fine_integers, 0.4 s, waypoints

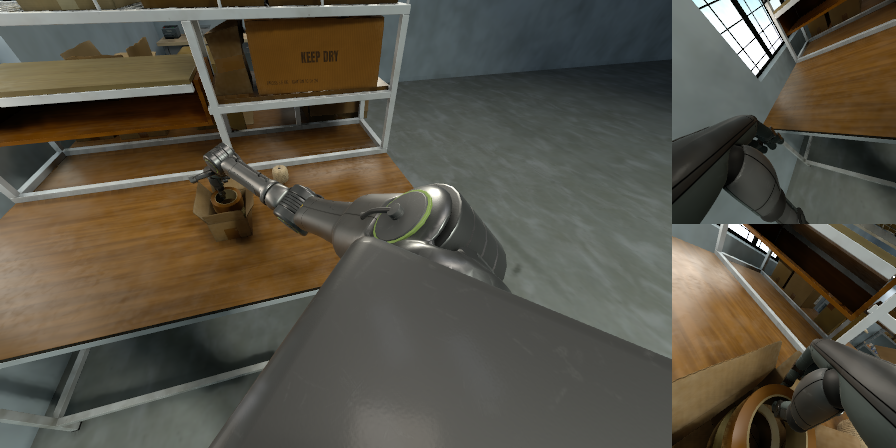R 869 -505 131, 8 -4 -100, 94 -34 9, 2, tips 18 42 148, 19 71 148, 8 53 75, -12 51 67, -26 50 60. L 729 265 268, 0 0 -100, -100 0 0, 114, tips 18 13 147, 25 -124 148, 5 -124 149, -15 -125 145, -33 -123 122. Camera 99 -71 744, 35 -60 -72, -86 -50 0
86922,-50509,13146,25031,17613,683,240,1771,4200,14763,1864,7104,14846,772,5337,7493,-1181,5086,6676,-2601,4969,6047,72914,26511,26762,22206,-22214,-49,11420,1789,1258,14702,2510,-12407,14843,478,-12448,14911,-1495,-12532,14464,-3344,-12295,12239

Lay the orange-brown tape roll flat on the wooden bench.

85054,-50813,21182,25057,17648,650,0,1922,5696,14256,2020,5778,14444,764,5285,7520,-1194,5111,6641,-2522,4895,6095,72886,26532,26780,22212,-22218,-23,11420,1789,1258,14702,2510,-12407,14843,478,-12447,14911,-1495,-12532,14464,-3344,-12294,12239
